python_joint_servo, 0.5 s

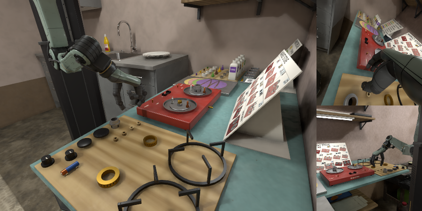R joints -27 2 104 37 -96 -72, 372 292 92, 0 1 -100, -29 96 1, 50, tips 20 22 148, 31 91 150, 8 91 150, -13 48 79. Torso joints 755. Base. Camera 1005 258 373, -88 21 -43, 26 97 -4
arm.servo_j([-0.474, 0.032, 1.813, 0.649, -1.680, -1.263])
arm.gripper.move(0.050)
arm.move_thumb(0.020, 0.022, 0.148)
arm.move_index(0.031, 0.091, 0.150)
arm.move_middle(0.008, 0.091, 0.150)
arm.move_ring(-0.013, 0.048, 0.079)
torso.move(0.755)
base.move(0.000, 0.000, 0.000)

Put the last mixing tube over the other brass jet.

arm.servo_j([-0.290, 0.027, 1.792, 0.661, -1.793, -1.449])
arm.move_thumb(0.020, 0.021, 0.148)
arm.move_ring(-0.013, 0.048, 0.080)
